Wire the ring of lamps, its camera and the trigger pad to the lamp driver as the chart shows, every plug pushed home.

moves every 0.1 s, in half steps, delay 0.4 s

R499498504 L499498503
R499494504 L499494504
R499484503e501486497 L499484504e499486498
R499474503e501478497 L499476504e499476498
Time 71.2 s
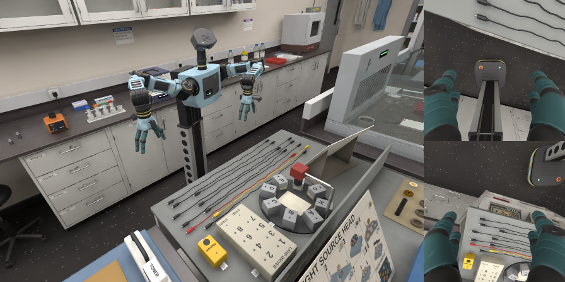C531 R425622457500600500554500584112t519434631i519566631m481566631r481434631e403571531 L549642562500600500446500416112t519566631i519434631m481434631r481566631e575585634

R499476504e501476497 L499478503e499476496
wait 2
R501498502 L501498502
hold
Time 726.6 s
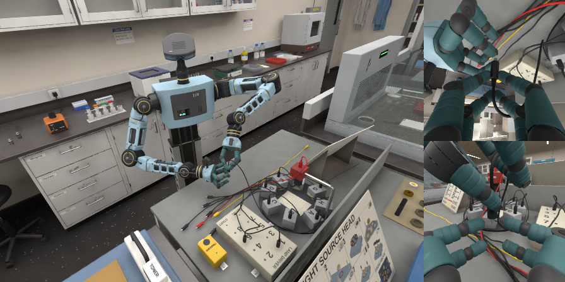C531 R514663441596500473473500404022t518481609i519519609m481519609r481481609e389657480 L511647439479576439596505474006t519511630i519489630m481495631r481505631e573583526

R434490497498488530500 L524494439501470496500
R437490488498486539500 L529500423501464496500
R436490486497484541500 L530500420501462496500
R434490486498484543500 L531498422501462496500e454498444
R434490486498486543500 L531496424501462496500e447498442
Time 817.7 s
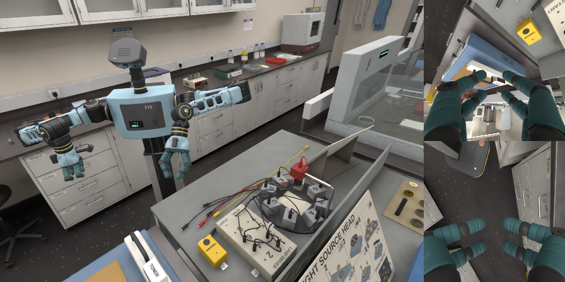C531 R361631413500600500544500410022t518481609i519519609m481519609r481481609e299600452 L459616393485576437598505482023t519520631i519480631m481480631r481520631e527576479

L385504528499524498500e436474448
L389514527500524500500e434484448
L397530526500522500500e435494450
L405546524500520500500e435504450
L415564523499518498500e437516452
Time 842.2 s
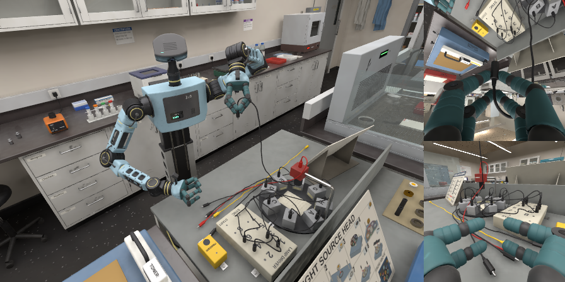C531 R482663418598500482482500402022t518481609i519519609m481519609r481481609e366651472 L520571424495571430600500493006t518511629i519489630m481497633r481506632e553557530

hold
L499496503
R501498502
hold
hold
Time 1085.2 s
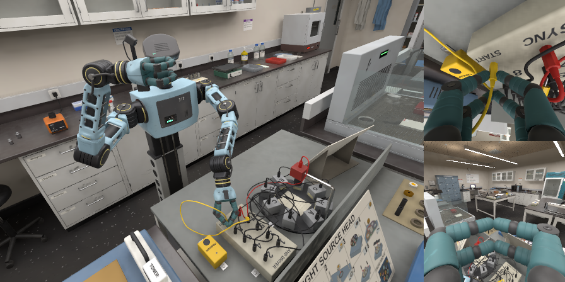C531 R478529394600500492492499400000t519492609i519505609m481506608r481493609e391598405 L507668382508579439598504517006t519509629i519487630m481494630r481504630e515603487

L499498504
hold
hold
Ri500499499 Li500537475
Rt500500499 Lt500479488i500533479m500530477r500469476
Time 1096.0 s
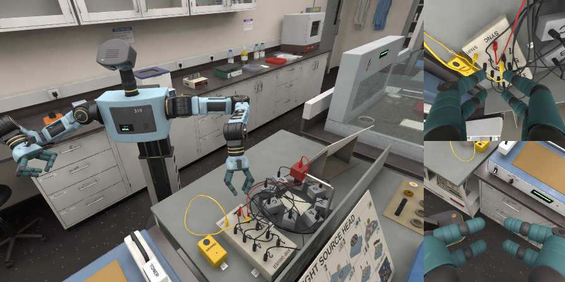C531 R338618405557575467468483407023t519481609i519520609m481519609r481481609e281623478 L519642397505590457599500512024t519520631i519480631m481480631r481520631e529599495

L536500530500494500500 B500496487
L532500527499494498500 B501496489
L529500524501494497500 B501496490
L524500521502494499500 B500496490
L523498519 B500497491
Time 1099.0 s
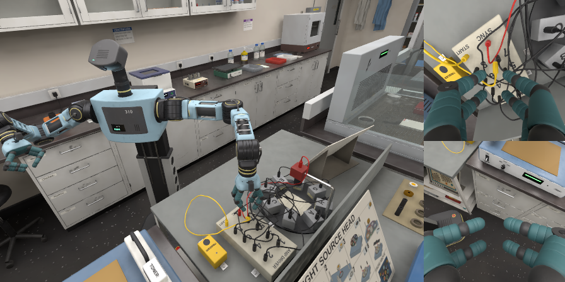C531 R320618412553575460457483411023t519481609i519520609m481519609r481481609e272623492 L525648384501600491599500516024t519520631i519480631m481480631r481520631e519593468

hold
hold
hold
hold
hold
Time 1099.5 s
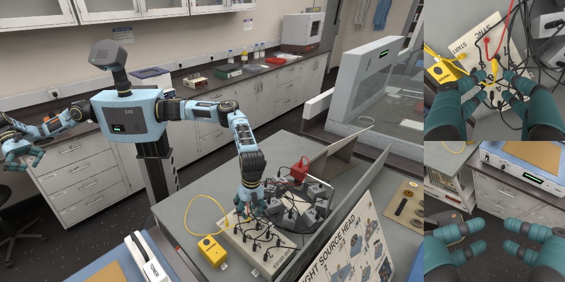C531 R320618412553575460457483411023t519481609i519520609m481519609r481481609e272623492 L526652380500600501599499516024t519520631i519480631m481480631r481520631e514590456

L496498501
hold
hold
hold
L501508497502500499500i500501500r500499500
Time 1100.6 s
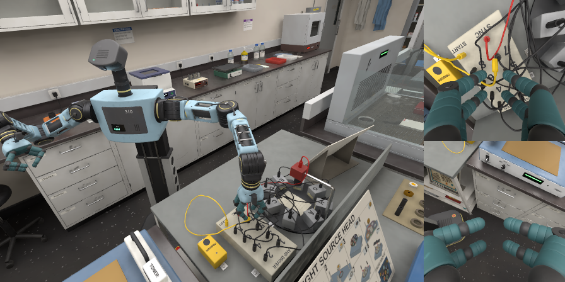C531 R320618412553575460457483411023t519481609i519520609m481519609r481481609e272623492 L526653379500600501599499516021t519519631i519482631m481481631r481518631e513590454

L501518502i500498500
L499516503r500501500
L497516505
L498514507
L499514509
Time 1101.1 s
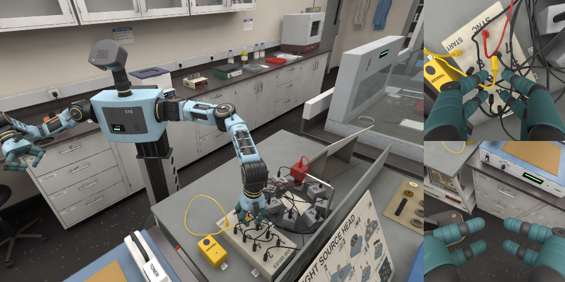C531 R320618412553575460457483411023t519481609i519520609m481519609r481481609e272623492 L527659377499600504599500517019t519518631i519483631m481482631r481517631e510591449

L499512509
L498510507
L500506506
L499504504
hold
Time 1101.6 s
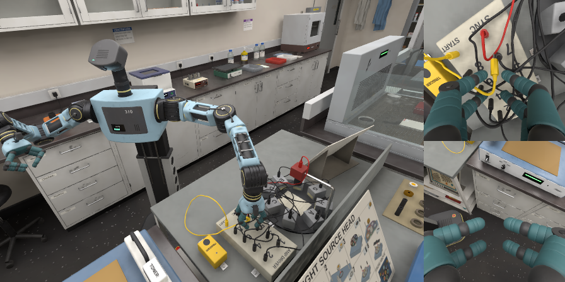C531 R320618412553575460457483411023t519481609i519520609m481519609r481481609e272623492 L527662378499600504599500517019t519518631i519482631m481482631r481518631e510592449

hold
Lt499500500
Lt500495500i500505500m500505500r500495500
hold
Lt500495500m500505500r500495500
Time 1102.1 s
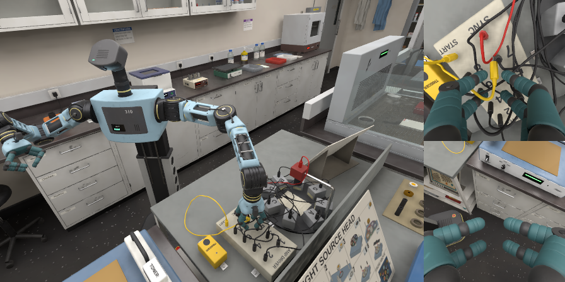C531 R320618412553575460457483411023t519481609i519520609m481519609r481481609e272623492 L527664378499600504599500517019t519518631i519482631m481482631r481518631e511593449

Lt500495500i500505500m500505500r500495500
Lt500499500i500500499m500505500r500495500
Li500500499m500505500r500495500
Lm500505500r500495500
Lm500505500r500495500
Li500499500m500505500r500495500
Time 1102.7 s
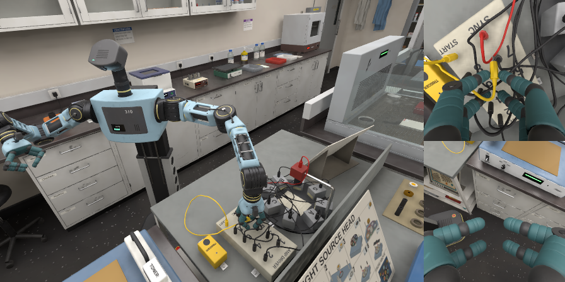C531 R320618412553575460457483411023t519481609i519520609m481519609r481481609e272623492 L527664378499600504599500517011t518513631i519486631m481487631r481512631e511593449

Lm500506500r500494500
Lm500507499r500493499
Lt500493498i500509498m500511495r500489495
Lt500483492i500525488m500526483r500474483
Lt500474485i500536477m500538470r500462470
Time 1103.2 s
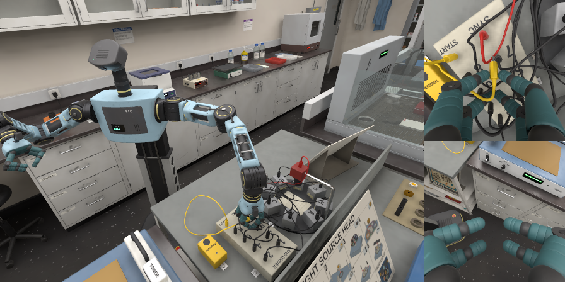C531 R320618412553575460457483411023t519481609i519520609m481519609r481481609e272623492 L527664378499600504599500517012t518513631i519485631m481493632r481507632e511593449

Lt500473484i500538474m500539467r500460467
Lr500461467
Lt500475485
hold
hold
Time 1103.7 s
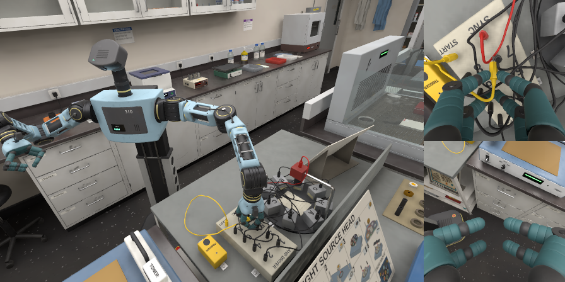C531 R320618412553575460457483411023t519481609i519520609m481519609r481481609e272623492 L527664378499600504599500517006t518510630i519488630m481495632r481505632e511593449

hold
hold
L499498504
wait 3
L499490503e496490495
L500480500
L499472498
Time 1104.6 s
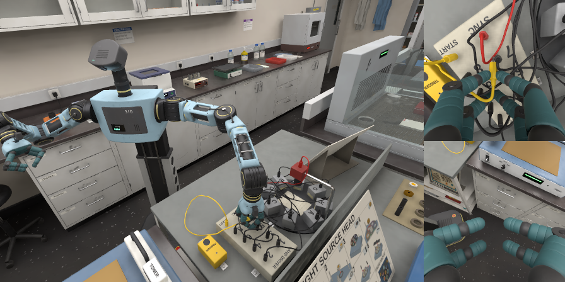C531 R320618412553575460457483411023t519481609i519520609m481519609r481481609e272623492 L527664378499600504599500517005t518509630i519488630m481495632r481504632e511593450

L500470500
L498468501
L498464501
L496460501
L494456500
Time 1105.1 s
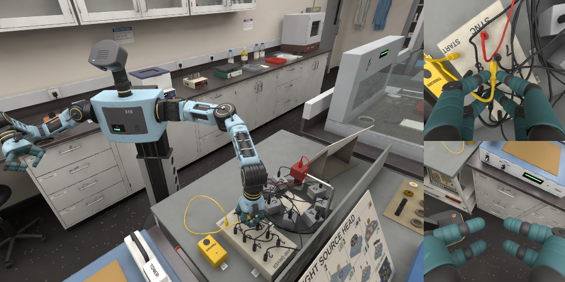C531 R320618412553575460457483411023t519481609i519520609m481519609r481481609e272623492 L527661378499600504599500517005t518509630i519488630m481495632r481504632e511591449

L492454501
L489456499
L492468501
hold
hold
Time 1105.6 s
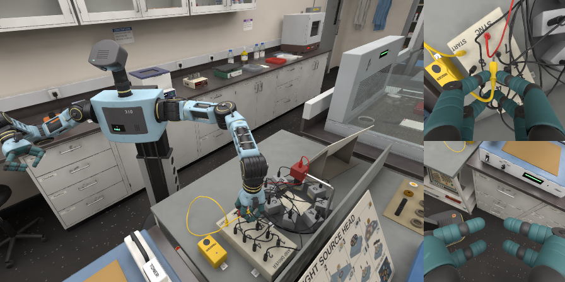C531 R320618412553575460457483411023t519481609i519520609m481519609r481481609e272623492 L526652378499600504599500517005t518509630i519488630m481495632r481504632e511589450

hold
hold
L478486491486494496500
L457474479472488493500
L440472472465484489500
L435480469463484489500
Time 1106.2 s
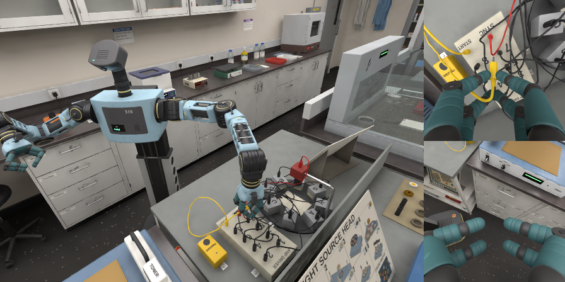C531 R320618412553575460457483411023t519481609i519520609m481519609r481481609e272623492 L525647377499600504599500517005t518509630i519488630m481495632r481504632e511588450

L432490466463486491500
L432498466463486491500
L432504468465486491500
L435508469465486491500
L440514474468488492500e498498494
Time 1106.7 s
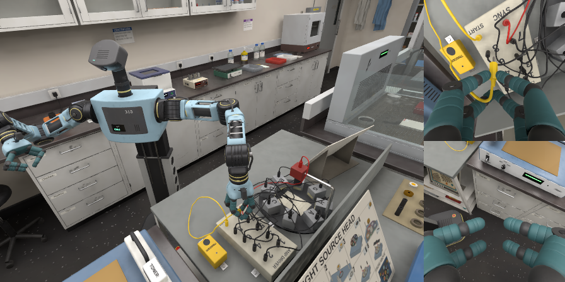C531 R320618412553575460457483411023t519481609i519520609m481519609r481481609e272623492 L515643371508598483596497527005t518509630i519488630m481495632r481504632e515589457

L449522479470490493500e495494491
L459532486475492494500e498502494
L470542493477492495500e498510494
L476550498481492494500
L481550500484494495500
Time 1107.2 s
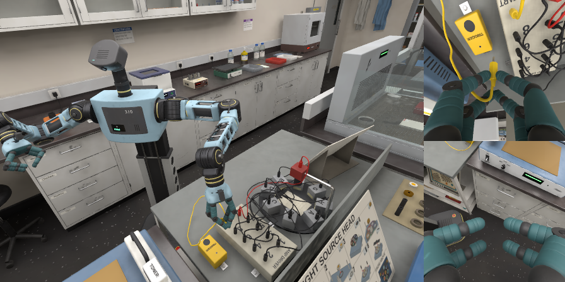C531 R320618412553575460457483411023t519481609i519520609m481519609r481481609e272623492 L501645362519589459593498538005t518509630i519488630m481495632r481504632e515589457

L488534502489496498500
hold
hold
hold
hold
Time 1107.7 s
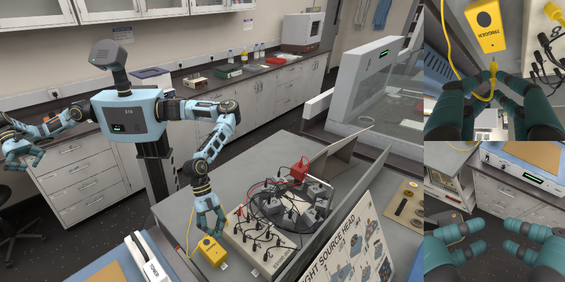C531 R320618412553575460457483411023t519481609i519520609m481519609r481481609e272623492 L495654360526581448590499543005t518509630i519487630m481495632r481504632e514590456

hold
hold
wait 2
L503516497501500502500
L508534493503500503500
L509544490506500504500
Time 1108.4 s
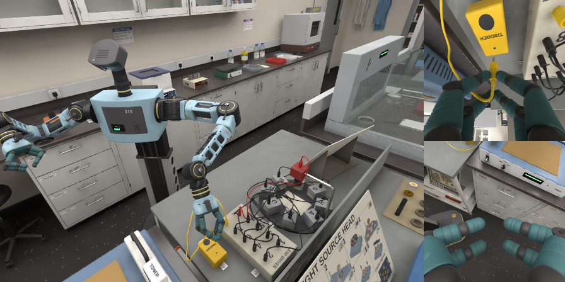C531 R320618412553575460457483411023t519481609i519520609m481519609r481481609e272623492 L495656360526580446590500544005t518509630i519487630m481495632r481504632e514591456

L509540490
L506530492503500503500
L504522492
L503514495e494508489
L504510494e497514492
L504506494
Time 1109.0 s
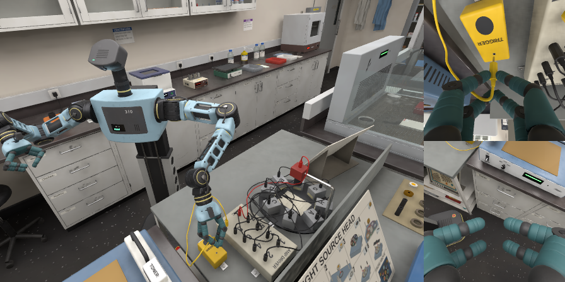C531 R320618412553575460457483411023t519481609i519520609m481519609r481481609e272623492 L496663358524582448590501544005t518509630i519487630m481495632r481504632e513592453

L504506494
L503506495
L503506495
L501508497
L502510499
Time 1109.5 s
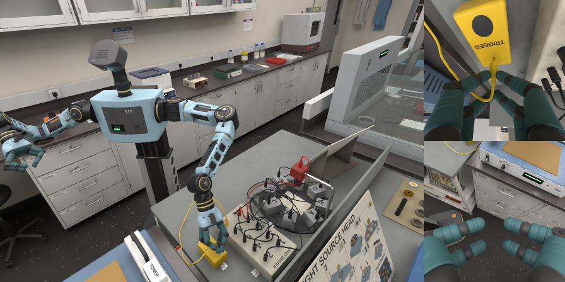C531 R320618412553575460457483411023t519481609i519520609m481519609r481481609e272623492 L497667356524583449590502544005t518509630i519487630m481495632r481504632e512594451

L501512502
L501514504
L502516506
hold
L503516503
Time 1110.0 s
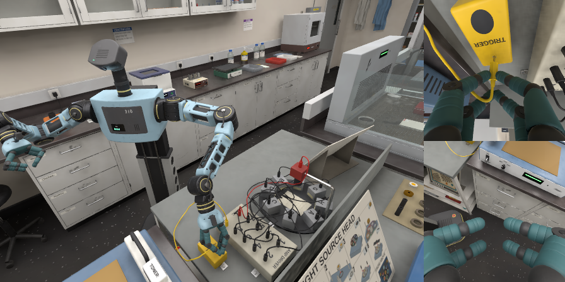C531 R320618412553575460457483411023t519481609i519520609m481519609r481481609e272623492 L497667355524583449590502544005t518509629i519487630m481495632r481504632e511594449

hold
hold
hold
hold
L505508503
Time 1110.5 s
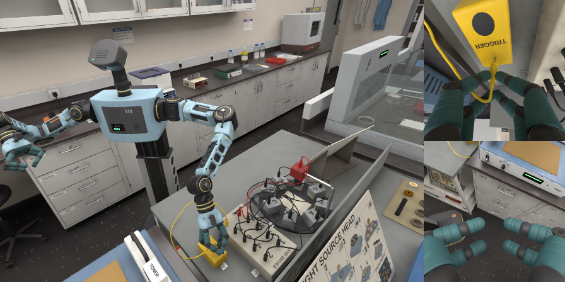C531 R320618413553575460457483411023t519481609i519520609m481519609r481481609e272623492 L497667355523582448590502544005t518508629i519487630m481495632r481504632e511594449

L505498503
L505490503
L503482503
L501482504
hold
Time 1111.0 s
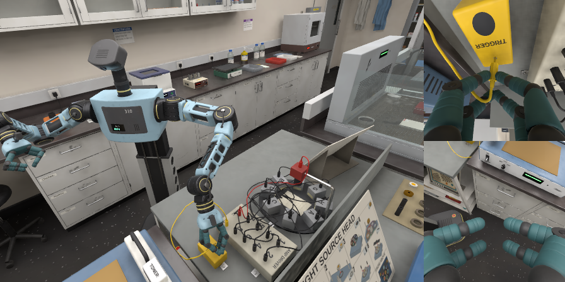C531 R320618413553575460457483411023t519481609i519520609m481519609r481481609e272623492 L497667355523583449590502544005t518508629i519487630m481495632r481504632e511594449

hold
hold
hold
hold
hold
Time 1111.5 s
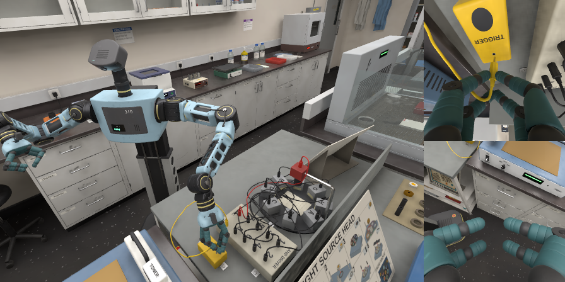C531 R320618412553575460457483411023t519481609i519520609m481519609r481481609e272623492 L497665356523583449590502544005t518508629i519487631m481495632r481504632e512594451

L499502509499500504500
L496506512499500509500
L499508509
L501508502
L503506497
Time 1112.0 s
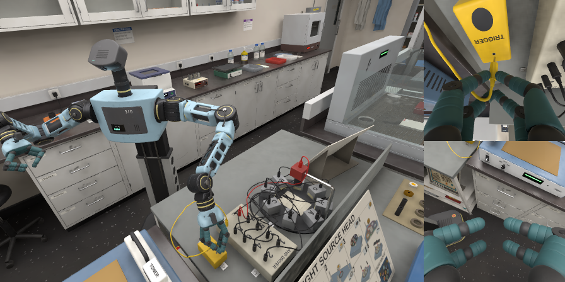C531 R320618412553575460457483411023t519481609i519520609m481519609r481481609e272623492 L497665355524583449590502544005t518508629i519487631m481495632r481504632e512594451

L503506495
L502506493
L501506496
L501508497
L502510499
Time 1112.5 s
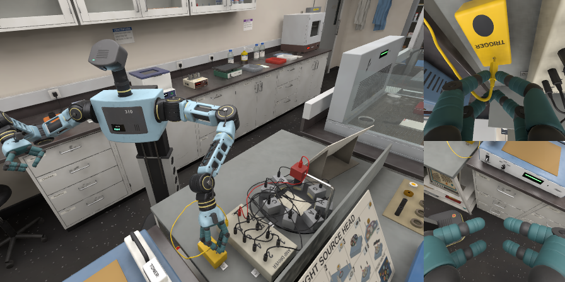C531 R320618412553575460457483411023t519481609i519520609m481519609r481481609e272623492 L497667356520583448590505544005t518508629i519487631m481495632r481504632e512594452

L501512502
L499514504
hold
L502516506
hold
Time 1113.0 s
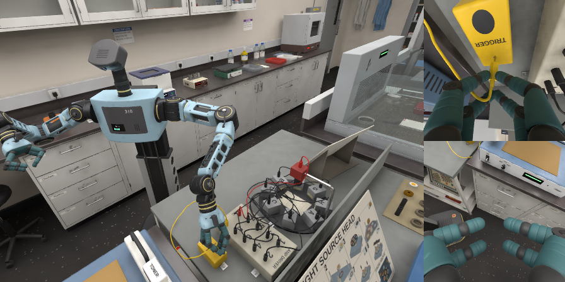C531 R320618413553575460457483411023t519481609i519520609m481519609r481481609e272623492 L498667355520583448590505544005t518508629i519487631m481495632r481504632e512595450

L503516503
hold
hold
L503506503
L503498503
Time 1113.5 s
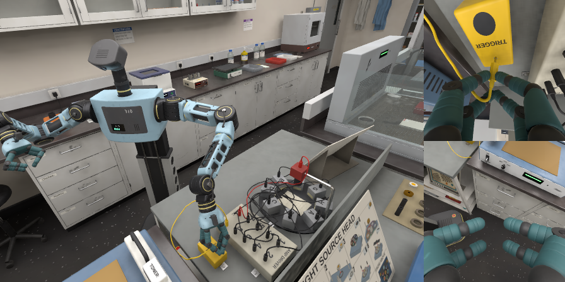C531 R320618413553575460457483411023t519481609i519520609m481519609r481481609e272623492 L497667355520583448590506544005t517508629i519487631m481495632r481504632e512595451

L503490501
L503482501
L501482502
hold
L499494504
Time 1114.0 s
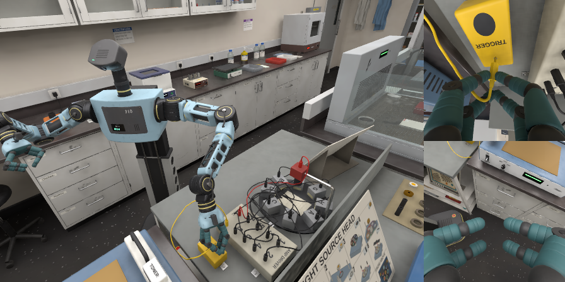C531 R320618412553575460457483411023t519481609i519520609m481519609r481481609e272623492 L497667356520583449590505544005t518508629i519487631m481495632r481504632e512595451

hold
hold
L499502504490500497500
L499504509479500494500
L499506509477500495500
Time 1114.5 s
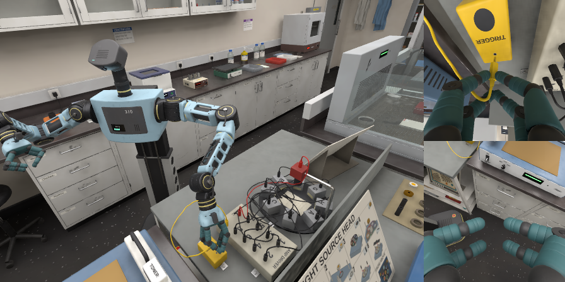C531 R320618412553575460457483411023t519481609i519520609m481519609r481481609e272623492 L497665356520583448590505544005t518508629i519487631m481495632r481504632e512594452

L498506507482500496500
L499508504
L498508501
L500506500
L500506500
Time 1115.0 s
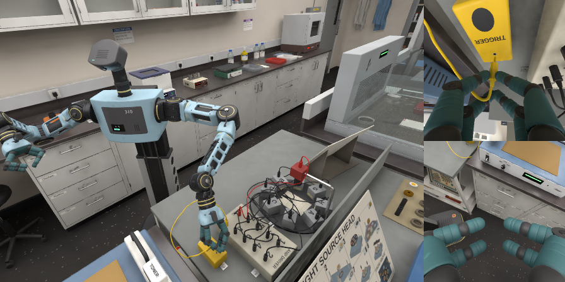C531 R320618412553575460457483411023t519481609i519520609m481519609r481481609e272623492 L497665356523578441590507544005t518508629i519487631m481495632r481504632e514595454

L501506502
L502508499
L502510499
hold
L501506502
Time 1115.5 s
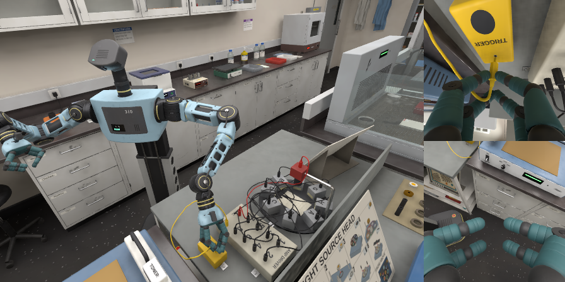C531 R320618412553575460457483411023t519481609i519520609m481519609r481481609e272623492 L497667356524575438590508543005t518508629i519487631m481495632r481504632e514596455

hold
hold
hold
hold
hold
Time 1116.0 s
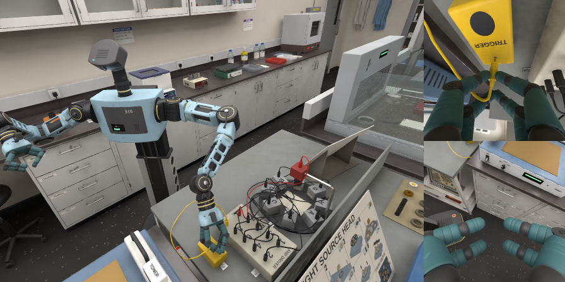C531 R320618412553575460457483411023t519481609i519520609m481519609r481481609e272623492 L497668356523575438590508543005t518508629i519487631m481495632r481504632e513596454

hold
L503506501
L503508501
L503512501
L503514501
L504516501
L504516499
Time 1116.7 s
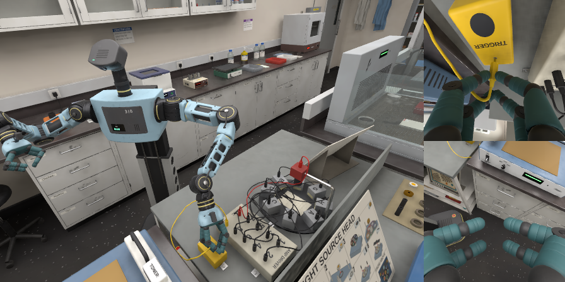C531 R320618412553575460457483411023t519481609i519520609m481519609r481481609e272623492 L497668356523575438590508543005t518508629i519487631m481495632r481504632e514596454

L503518497
L505522496
L505526496
L505528496e494502487
L507530496e494500489
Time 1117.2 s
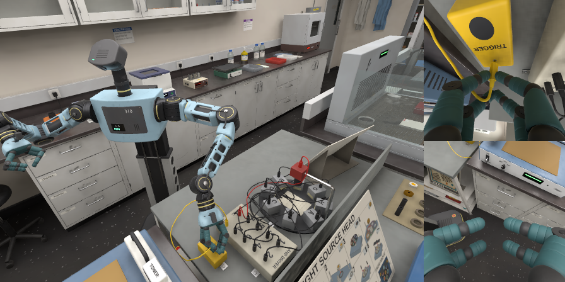C531 R320618413553575460457483411023t519481609i519520609m481519609r481481609e272623492 L497669356523575438590508543005t518508629i519487631m481495632r481504632e513597454

L506530494e494500489
hold
L508516491t501481490i500534478m500537471r500463471
L508510491t501485493i500528484m500532477r500467476
L508504491t501488495i500523488m500528482r500472481
